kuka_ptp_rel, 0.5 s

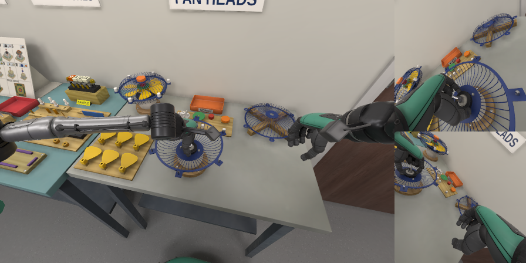R joints 68 72 -65 131 64 -65 36, 427 -173 173, 0 0 -100, 90 43 0, 30, tips 15 24 125, 21 69 126, 4 70 126, -12 70 122, -27 72 109. L joints 71 56 -84 128 37 -76 74, 436 127 93, 0 0 -100, -100 4 0, 25, tips 20 -19 124, 15 -74 125, 6 -45 63, -10 -42 56, -22 -41 51. Torso joints 306. Base. Head 13 42. Camera 109 20 513, 68 17 -72, 22 -97 -1

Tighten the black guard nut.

R: PTP_REL {A1 0.08, A2 -0.19, A3 -0.01, A4 0.11, A5 -0.15, A6 -0.25, A7 0.23}
R: GRIP(30.1)
L: PTP_REL {A1 -0.11, A2 1.67, A3 0.06, A4 0.51, A5 0.62, A6 3.23, A7 -3.15}
L: GRIP(10.9)
SET_base({forward -0.1, left -0.2, turn_left -0.04})
